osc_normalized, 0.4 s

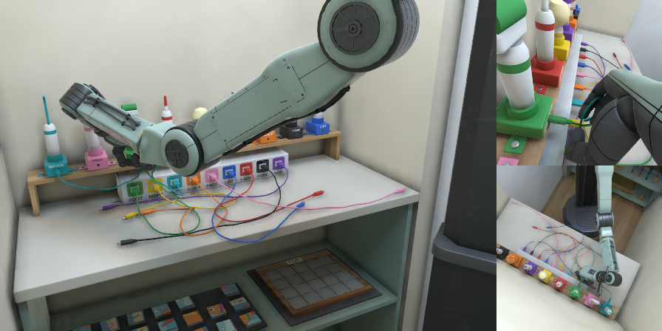R 748 -148 114, 30 -24 -92, -71 -70 -5, 7, tips 23 38 129, 24 76 130, 8 53 90, -14 48 79. Base. Camera -130 632 533, 52 -78 -35, -84 -55 -2

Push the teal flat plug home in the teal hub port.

[-0.003, 0.004, 0.032, -0.015, -0.019, 0.014, 0.88, 0.000, 0.000, 0.000, 0.000, 0.000, 0.000, 0.000, 0.000, 0.000, 0.000, 0.000, 0.000, 0.000, 0.000, 0.000]
